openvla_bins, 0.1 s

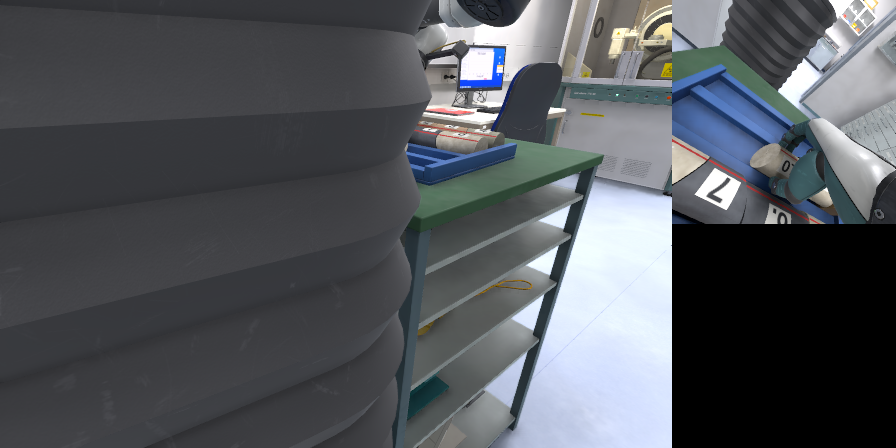R 110 -187 759, -5 93 37, -76 21 -61, 42, tips 15 19 124, 24 76 125, 7 76 125, -10 40 61, -21 40 56. Base. Camera 1060, 1 -91 -41

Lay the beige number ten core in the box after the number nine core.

128 127 128 132 130 125 72 128 128 128 128 128 128 128 128 128 128 128 128 128 128 128 128 128 128
